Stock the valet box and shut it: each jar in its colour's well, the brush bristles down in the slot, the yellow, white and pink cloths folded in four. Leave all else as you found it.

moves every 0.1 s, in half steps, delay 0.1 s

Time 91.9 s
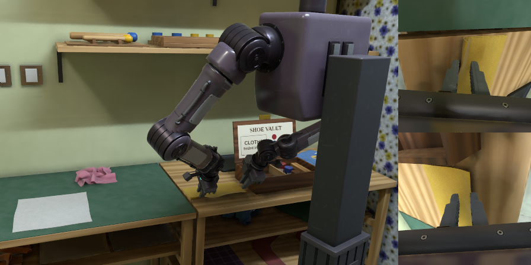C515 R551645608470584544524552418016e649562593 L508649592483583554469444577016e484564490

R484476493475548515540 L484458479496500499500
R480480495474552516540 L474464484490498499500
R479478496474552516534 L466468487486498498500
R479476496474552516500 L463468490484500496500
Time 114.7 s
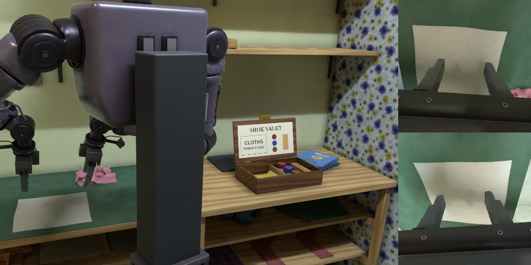C515 R406625565473596510533520408060e505578536 L359625546484595525466471589060e362556453

R495522506498500493500 L497520509493500496500
R482548513494500483500 L489546517486500492500
R471568522491500478500 L481566529480500486500
R467576524489500476500 L478576532477500484500
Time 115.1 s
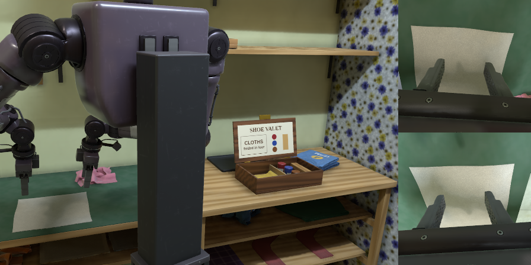C515 R403632567481598508535514407060e500577538 L358632549488598518465479591060e363557459

R472572521491500475500 L482570527476502485500
R481560515491502475500 L488560519477502487500
R489552509495500485500 L493552513486500492500
R493548504498500496500 L496546507
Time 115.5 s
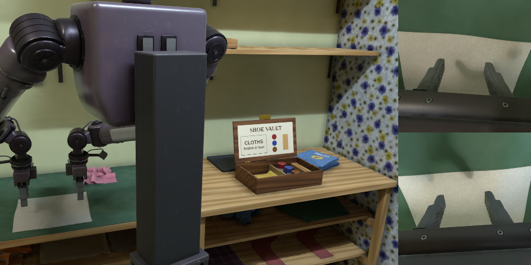C515 R396647571499600500536500407060e481571545 L353647555500600501465499594060e367557481

R500542503 L500540500
R503532500 L500532497
R503524500 L501526499
R503518500 L501518499
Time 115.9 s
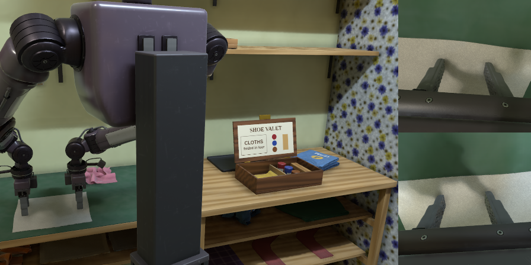C515 R396656572500600500536500407060e475568549 L353656556500600500464500593060e370557487

R503510500 L501508499
L501504499500500500497
L501504499500500500496
L501502499500500500509
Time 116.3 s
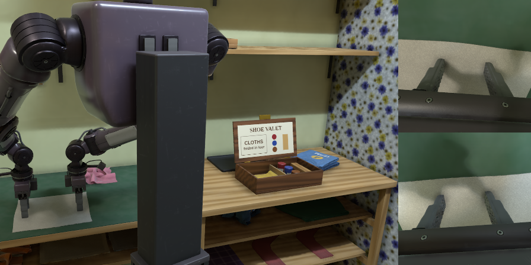C515 R395657572500600500536500407060e474567549 L353657556500600500465500593060e371557489

hold
R503506500500500500497
R503506500500500500490
R503506500500500500490
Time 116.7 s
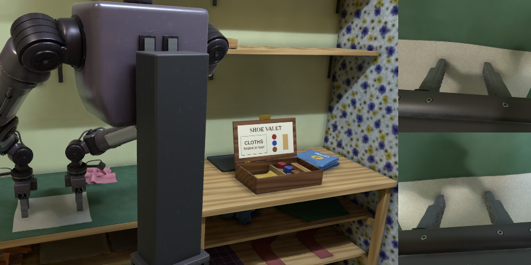C515 R395657572500600500536500407060e473567549 L353657556500600500465500593059e371557489

R504506498500500500505
R506506500500500500509
hold
hold
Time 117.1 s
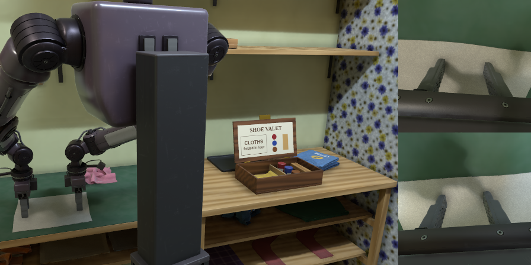C515 R395657572500600500536500407062e473566549 L353657556500600500465500594059e371557489

hold
R508504497500500500490 L500502497500500500490
R510504498500500500490 L498502496500500500490
R510504501500500500490 L498502496500500500490
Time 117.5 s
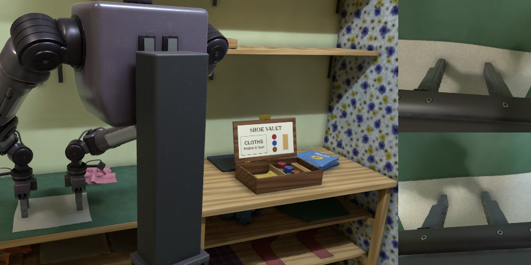C515 R395657572500600500536500407051e473567549 L353657556500600500465500594059e371557489

R510504501500500500490
R510504501500500500490 L497502494
R510504501500502500490 L497502494500500500490
R507504501500502500490 L498502496500498500490
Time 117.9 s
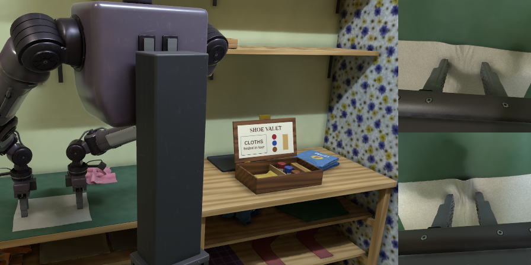C515 R396657572499600500536500407032e474567549 L352657556500600500465500594049e371557489

R507504501501500499490 L498504496499498501490
R506504500501500499490 L501504496
R504504498500500500490 L503502497
R503504500500500500493 L503502497500500500490
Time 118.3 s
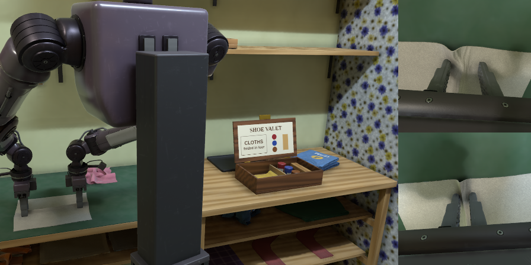C515 R396657572499600500536500407013e475567549 L352657556500600500464500593040e371557489

R503504500500500500494 L504502498500500500490
R503504500500500500495 L506502497500500500490
R501504499 L506502497500500500490
L506502497500500500490
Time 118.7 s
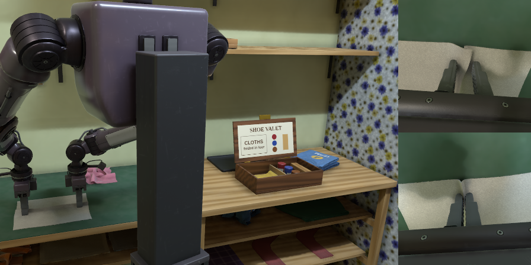C515 R396657572500600500536500407003e474567549 L352657556500600500464500593023e371557489

R501504499500500500500 L504502498500500500490
L504504498500500500493
L503504500500500500494
hold
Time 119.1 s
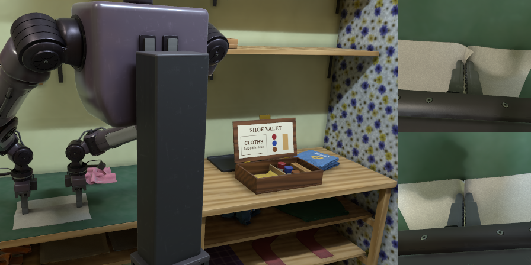C515 R396657572500600500536500407002e474567549 L353657556499600500464500593003e371557488

hold
R501476499502500507500 L503474500506500503500
R501446499503500511500 L504444501511500505500
R509420505506500514500 L510418507513500510500
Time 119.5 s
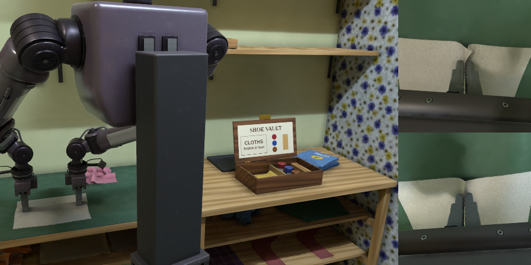C515 R395654572497600501536502407002e476568549 L352654556498600502464497593003e370557486

R519408515508500515500 L522408518514500508500
R538420541509500514500 L537420540516500507500
R550442566512500511500 L548442562514500505500
R556462580510500507500 L556460578511500502500
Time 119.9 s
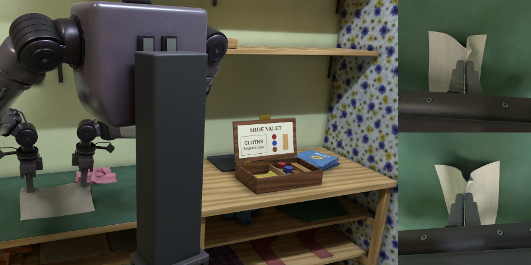C515 R400636578486599508535512407002e489574546 L358637562493599514465484592003e366558477

R556474583507500504500 L559472583508500500500
R558478582509500503500 L558478582508500500500
R559476580509502503500 L557476579510500498500
R562476580509502503500 L559474578510500498500
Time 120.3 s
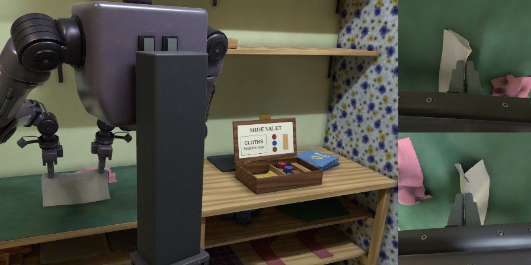C515 R412631597483598514535519408002e497575548 L370631581492598521465478591002e371557488

R559476578509500503500 L559476575508500500500
R547480564509500503500 L550480564506500500500
R534486549 L535484547506500500500
R519492523503500500500 L519492523
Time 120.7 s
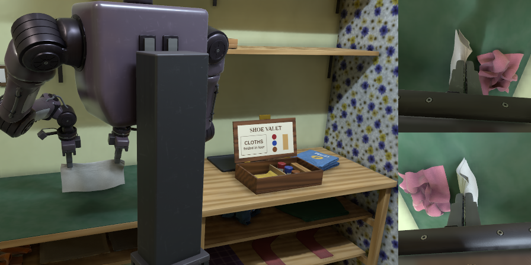C515 R424626612481596519534525409002e503574551 L382626596493596525465474590002e378555500

R506496505 L504496504
hold
hold
hold
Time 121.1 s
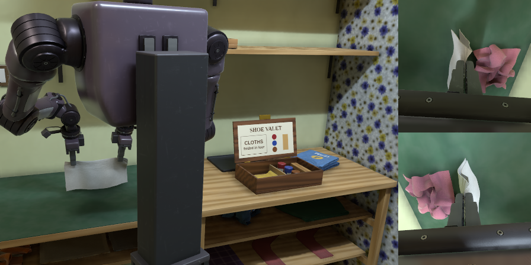C515 R425626614481596520534525409002e504574552 L383626598493596527465473589002e379554502

hold
R500498497501500501500
R498498496 L500498494
hold
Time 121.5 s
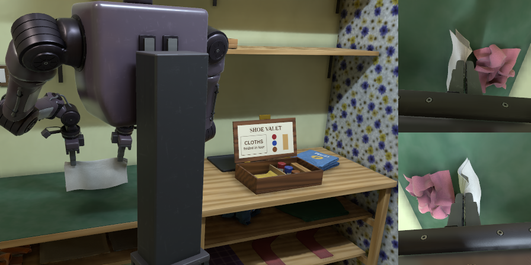C515 R425626614481596520534526410002e504574552 L383626598493596527465473589002e379554502

hold
hold
hold
hold
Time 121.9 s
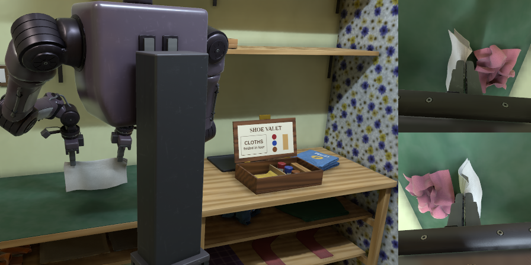C515 R425626614481596520534526410002e504574552 L383626598493596527465473589002e379554502

hold
L500498497
hold
B499499500
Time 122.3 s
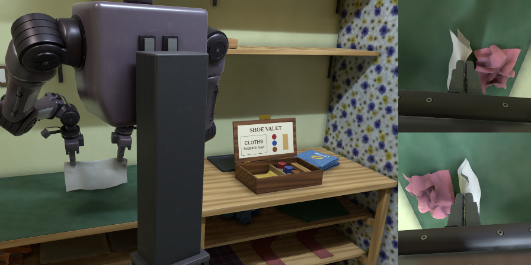C515 R425626614481596520534526410002e504574552 L383626598493596527465473589002e379554502

B498494500
B495486500
B492478501
B489471501
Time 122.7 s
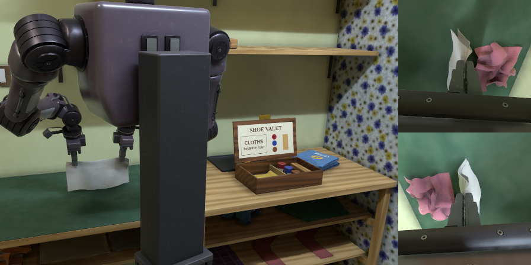C515 R428626615481596521534526410002e507574553 L386626599494596527464473589002e382554502

B487464500
B485458500
B483453501
B481448501
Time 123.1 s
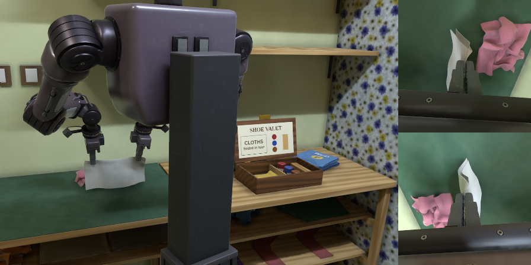C515 R443626619481596520534526410002e523574557 L401626603493596527464473589002e398554506

B480445501
B479441501
B478439500
B477438500
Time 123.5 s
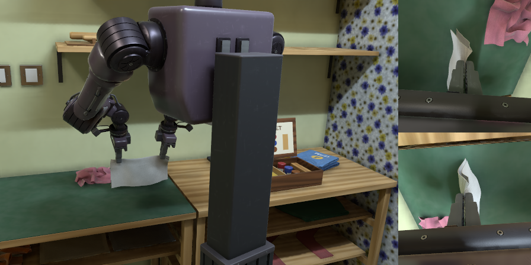C515 R470626627481596520534526410002e547574565 L428626611493596527464473589002e422554513

B477438501
B477438501
R500498497 B478439501
B479442501
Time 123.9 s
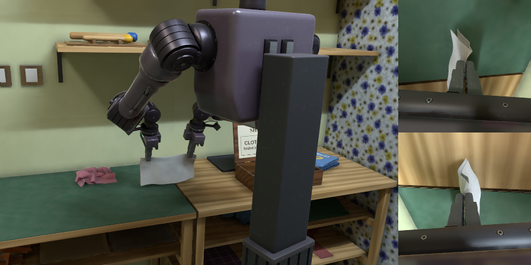C515 R499626635481596520534526410002e575574573 L457626619493596527464473589002e450554521

B480446501
B481450501
B484454501
B486460500
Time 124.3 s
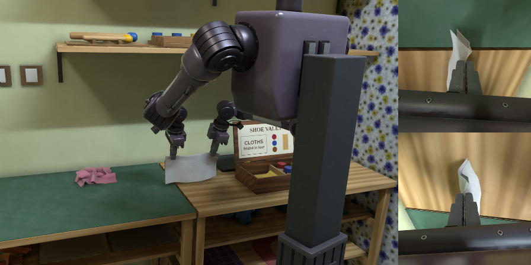C515 R520626641481596520535526410002e600574580 L478626625493596527464473589002e475554528

B488466500
B490473500
B493481501
B495488500
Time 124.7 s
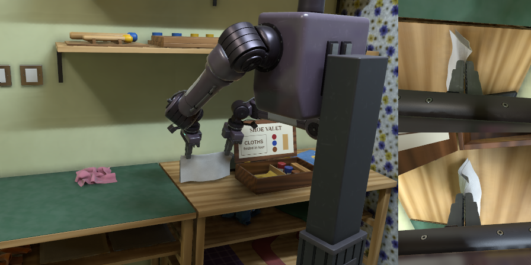C515 R537626646480596520535526410002e615574585 L495626630493596527464473589002e491554533

hold
hold
hold
hold
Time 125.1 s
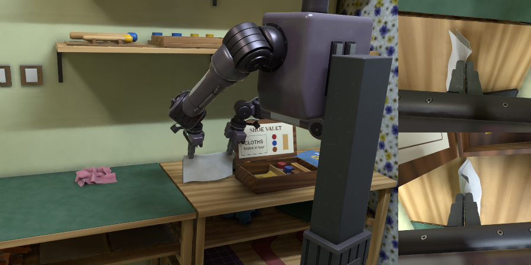C515 R538626646481596520535526410002e618574586 L496626630493596527464473589002e494554533

hold
hold
L503498497
hold
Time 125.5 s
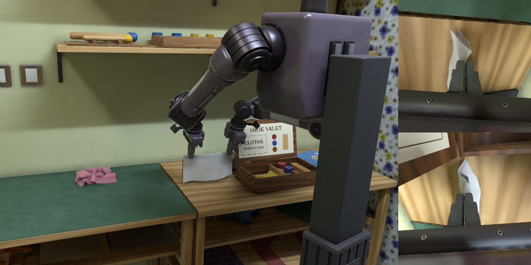C515 R539626647481596520535526410002e619574585 L497626630493596527464473589002e494554533

hold
hold
hold
hold
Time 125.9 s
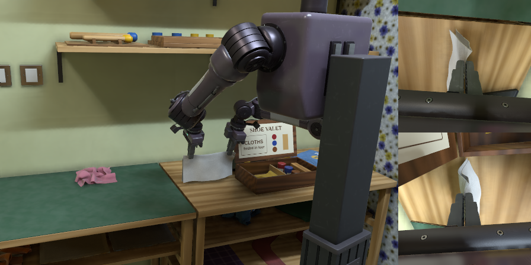C515 R538626647481596520535526410002e619574585 L496626630493596527464473589002e494554533

hold
hold
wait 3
R501516476 L501516473
R500534453 L503536450
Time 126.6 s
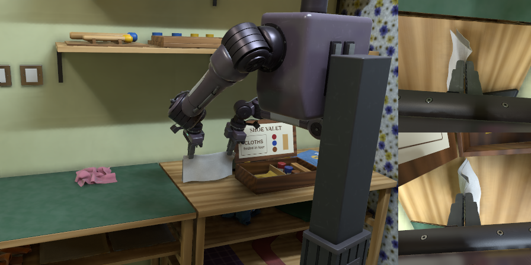C515 R538626646481596520535526410002e619574585 L497626630493596527464472589002e494554533

R505546442506500503500 L508548439507500501500
R512548440510498507500 L514550439513500504500
R521552440514498508500 L519554439516500507500
R524552443516500509500 L524552443517500508500
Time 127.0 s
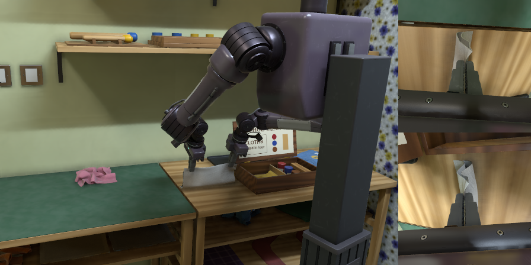C515 R540637634478594525535531412002e630574585 L498637617491594532464467587002e490561520

R525552444517500508500 L525552444519500507500
R524552443517498508500 L524552443519500507500
R521546446517500508500 L522546444519500507500
R521536448516500507514 L521536448517500505513
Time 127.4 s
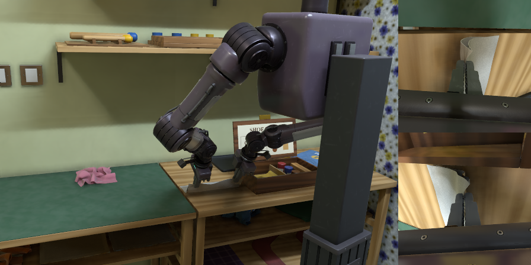C515 R545647623473590535533542416002e644569589 L503647606486589543466455583002e486563504

R520526453513500507500 L518526454514500505500
R519518460512500508500 L516516460513500507500
R511508477507500504500 L511508474
R504502493 L503500491503500500500
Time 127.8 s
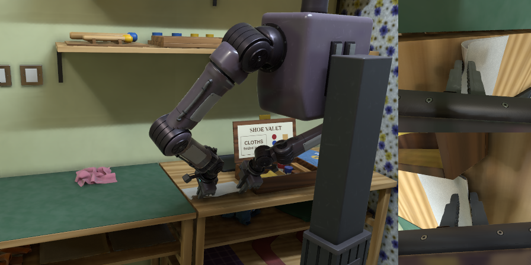C515 R549654612468584544531553421016e647567591 L508654595483583553469444577015e485563495

hold
hold
hold
hold
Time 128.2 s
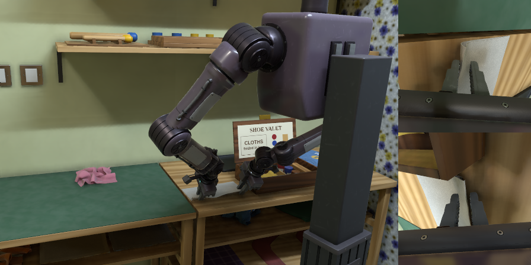C515 R549654612468584544531553421016e646567590 L507654595483583553468444577015e484563494

hold
L501500499
R505486491 L501494496
R514464480 L504486490
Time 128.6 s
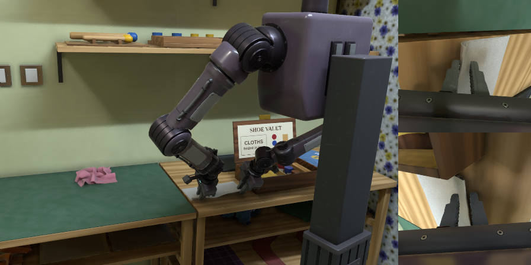C515 R549654612468584544531553421016e646567590 L508654595483583553468444577015e485563494

R513448474497506503540 L505476483
R504446476492518506540 L508466477
R492456485485532510540 L504460476500500500535
R486472492479544513540 L491458478497500500500
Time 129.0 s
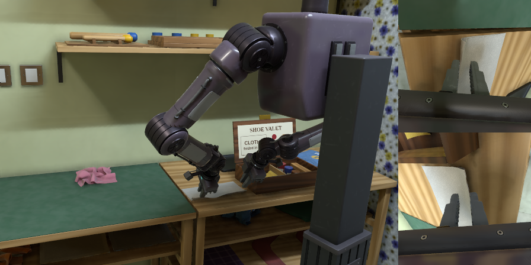C515 R551643607470585543521550416016e651565591 L509648591483583553468444577015e482561491

R484480496475550515540 L478460482493500499500
R482478496472552515539 L468464487489498498500
R479476496474552516500 L463468487486498498500
R477476495474552516500 L460468490486500498500
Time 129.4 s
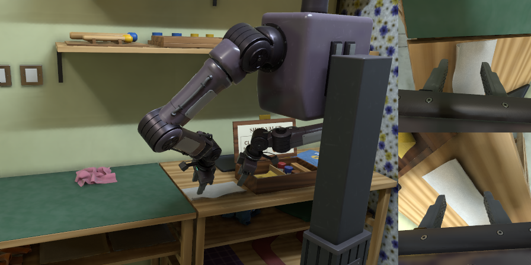C515 R547638607475590537483533407065e649571580 L503640588483586548467449580050e479557486

R476476496474552516500 L460468490486500498500
R476476496474552516500 L460466490486498498500
R476474496474554516500 L460466490486498498500
R476474496474552516500 L462468491486500498500
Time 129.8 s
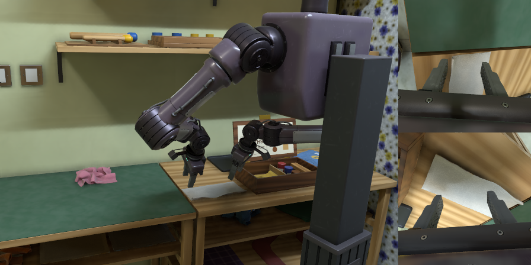C515 R541633606476593527444510418068e641576566 L494633585485591538465459584050e477556485

R476474496474552516500 L464470491486500498500
R476476496474552516500 L469472490486500498500
R480478498476546513500 L476476491490500499500
R484482496482538510500 L481482493493498499500
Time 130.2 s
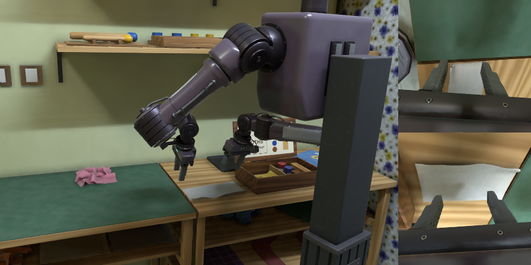C515 R535628606474595518417487446068e630578554 L486626584487595529465468588050e476555489

R490486499489524506500 L490490496494500500500
R497492500494510503500 L499494499
hold
R503500500501500501500
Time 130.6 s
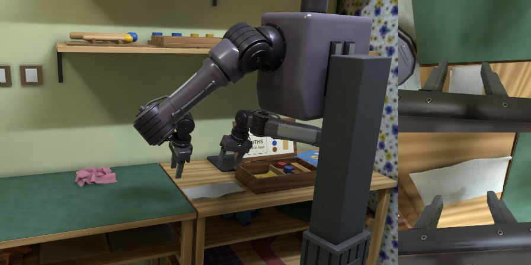C515 R533626605473595514410480461068e624578550 L484625583487596527465470589050e475554491

hold
hold
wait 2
R503498500 L504500501
hold
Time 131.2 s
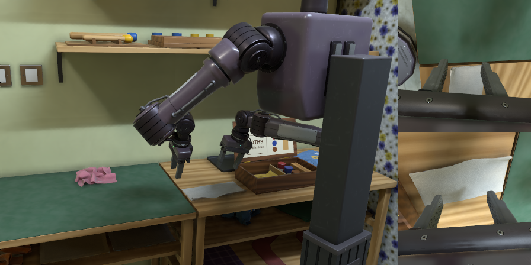C515 R533626605472595515410480461068e625578550 L484625583487596527465470589050e475554490

hold
R503498500
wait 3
Re507500510 L503498500
hold
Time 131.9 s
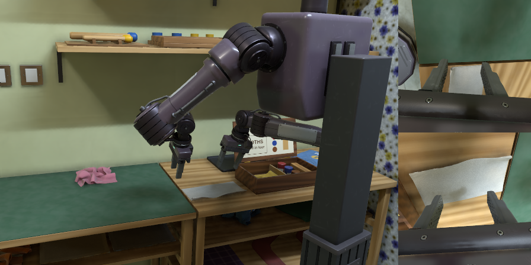C515 R533626605472595515410480461068e625578550 L484625583487596527465470589050e475554491

R504500501e508502515
R493516507497498494500e488504524
R482538519493498487500e454504534
R471558528489498479500e425500542
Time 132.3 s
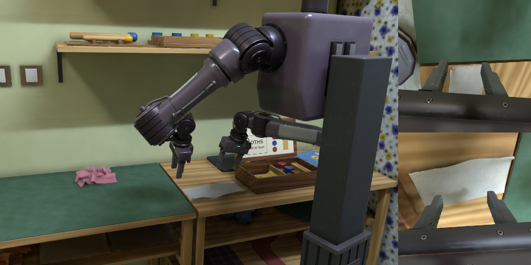C515 R532629607475596514410483460068e626579554 L484625583487595527465470589050e475554491

R466570534486496474500e407492552
R467568532485496472500
R474560528485496475500
R482552519491498483500
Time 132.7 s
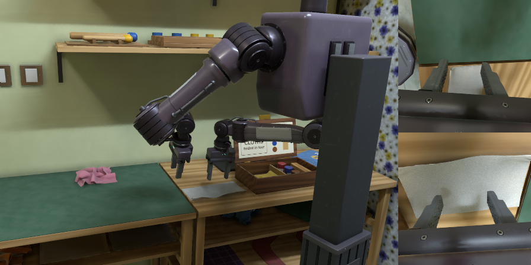C515 R524644614495600503409496459068e608577565 L484625583487596526465471589050e476554491

R490546510
R499542504
R501536501500498500500e486492517
R501528501e489494517
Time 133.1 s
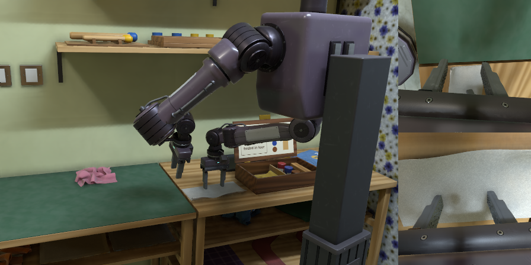C515 R522653616500600500409500459068e597574571 L484625583487595527465470589050e476554491

R504522501e490494513
R503512500e493496507
Re496498504
R504506498
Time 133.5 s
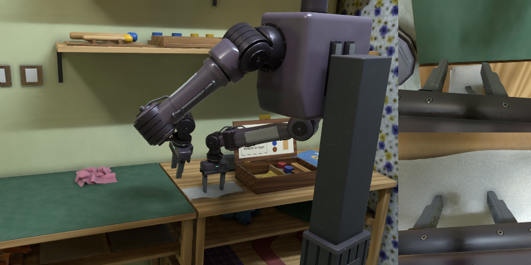C515 R522657617500600500409500458068e596573573 L484625583487595527465470589050e476554491

hold
R504506498500500500490
R503506500
R503504503500500500490
R503504503
R503504503500500500490
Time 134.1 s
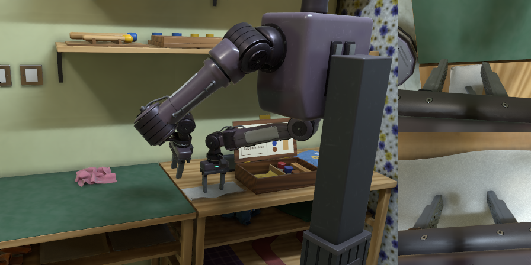C515 R522657617500600500409500458066e596573574 L484625583487595527465470589050e476554491

R504504501500500500490
R504504501500500500490
R504504501500500500490
R504504498500500500490
